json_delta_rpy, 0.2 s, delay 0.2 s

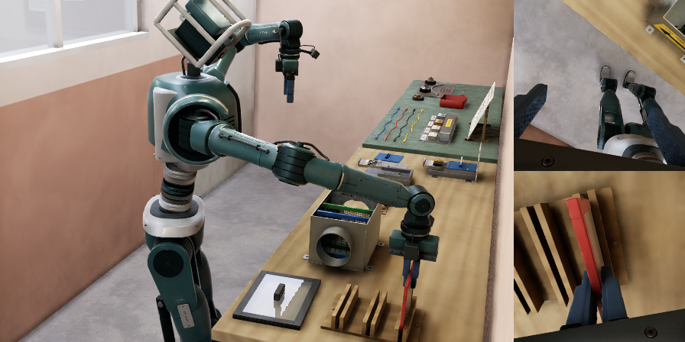R 567 -450 123, 0 0 -100, 92 -38 0, 7. L 322 258 426, 1 0 -100, 0 -100 0, 110. Base. Camera 125 -1867 870, 5 95 -31, 100 -4 3

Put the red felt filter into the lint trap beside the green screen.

{"right": {"position": {"x": -0.5, "y": -0.1, "z": 33.0}, "grip": 0.00}}
